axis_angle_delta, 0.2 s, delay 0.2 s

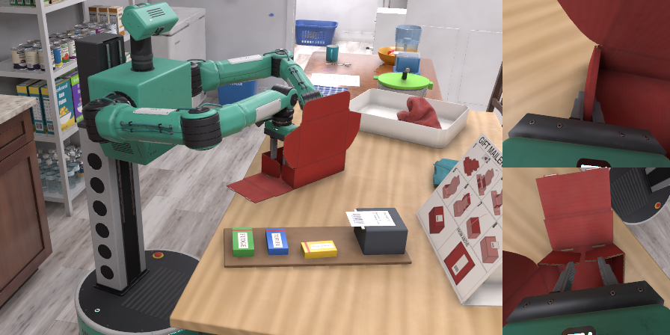R 543 38 80, -2 0 -100, -92 39 2, 46. L 652 230 22, 43 -21 -88, -43 -90 0, 10. Base. Camera 1169 -1548 838, -38 82 -42, 91 42 1

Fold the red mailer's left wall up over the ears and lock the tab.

right position: -0.7 -2.6 0.8; rotation: -0.02 -0.08 1.00 11.6; gripper: 4.3
left position: 0.1 0.1 -0.3; rotation: -0.51 -0.86 0.00 1.4; gripper: 0.0
base: 0.0 0.0 0.0
